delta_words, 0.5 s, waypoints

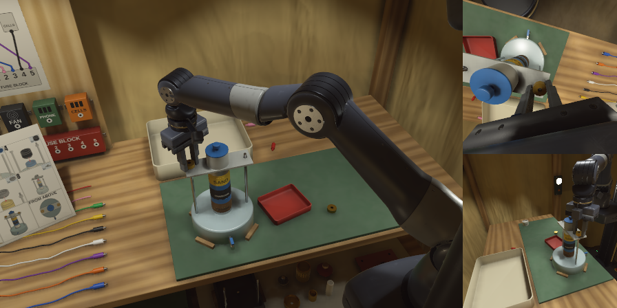R -142 701 813, 0 100 0, -70 0 -71, 26. Base. Camera 1761, -3 64 77, 100 5 0

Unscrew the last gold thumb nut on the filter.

R right 0 cw 47 open 14 B500500500
